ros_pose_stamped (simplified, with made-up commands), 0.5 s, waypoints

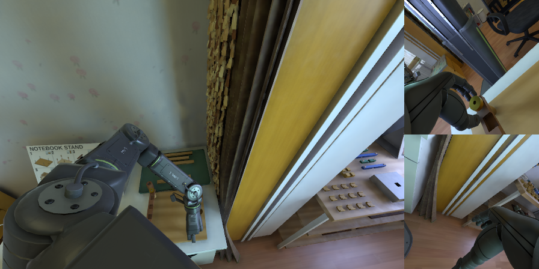R 223 -261 734, -9 -3 -100, 95 29 -10, 81, tips 13 -10 103, 18 89 104, 3 90 105, -11 90 102, -24 88 86. L 251 196 837, 0 0 -100, 76 65 0, 29, tips 5 -19 103, 19 -60 105, 4 -61 105, -8 -35 48, -18 -34 43. Base. Head 35 45. Camera 119 46 1597, 58 41 -70, 58 -81 0
right_pose: {position: {x: 0.2229, y: -0.2608, z: 0.7344}, orientation: {x: -0.593, y: -0.804, z: 0.039, w: 0.029}}
right_gripper: {position: 0.0806}
right_thumb: {thumb_x: 0.0125, thumb_y: -0.0104, thumb_z: 0.1033}
right_index: {index_x: 0.0177, index_y: 0.0890, index_z: 0.1043}
right_middle: {middle_x: 0.0033, middle_y: 0.0896, middle_z: 0.1053}
right_ring: {ring_x: -0.0105, ring_y: 0.0899, ring_z: 0.1022}
right_little: {little_x: -0.0236, little_y: 0.0879, little_z: 0.0857}
left_pose: {position: {x: 0.2505, y: 0.1955, z: 0.8369}, orientation: {x: 0.420, y: 0.907, z: 0.000, w: 0.001}}
left_gripper: {position: 0.0291}
left_thumb: {thumb_x: 0.0052, thumb_y: -0.0189, thumb_z: 0.1035}
left_index: {index_x: 0.0195, index_y: -0.0605, index_z: 0.1054}
left_middle: {middle_x: 0.0045, middle_y: -0.0607, middle_z: 0.1047}
left_ring: {ring_x: -0.0084, ring_y: -0.0350, ring_z: 0.0475}
left_little: {little_x: -0.0181, little_y: -0.0343, little_z: 0.0434}
base: {forward: 0.0000, left: 0.0000, turn_left: 0.000}
head: {pan: 0.619, tilt: 0.779}

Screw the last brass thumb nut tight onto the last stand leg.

right_pose: {position: {x: 0.2222, y: -0.2597, z: 0.7350}, orientation: {x: -0.593, y: -0.804, z: 0.040, w: 0.028}}
left_pose: {position: {x: 0.2491, y: 0.1996, z: 0.8369}, orientation: {x: -0.092, y: 0.996, z: 0.001, w: 0.000}}
left_gripper: {position: 0.0326}
left_thumb: {thumb_x: 0.0132, thumb_y: -0.0167, thumb_z: 0.1043}
left_index: {index_x: 0.0195, index_y: -0.0615, index_z: 0.1054}
left_middle: {middle_x: 0.0055, middle_y: -0.0617, middle_z: 0.1057}
left_ring: {ring_x: -0.0084, ring_y: -0.0339, ring_z: 0.0544}
left_little: {little_x: -0.0182, little_y: -0.0334, little_z: 0.0488}
base: {forward: -0.0001, left: 0.0001, turn_left: 0.000}
head: {pan: 0.617, tilt: 0.779}
